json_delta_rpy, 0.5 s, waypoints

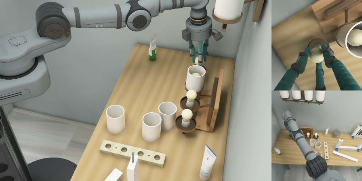R 772 -33 128, 13 -5 -99, -37 -93 0, 37. Camera 120 -940 1010, 26 67 -70, 93 -37 0

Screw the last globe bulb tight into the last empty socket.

{"arm": {"position": {"x": -0.2, "y": 0.2, "z": -0.1}, "rotation": {"roll": -0.3, "pitch": 0.3, "yaw": 7.1}, "grip": 0.41}}
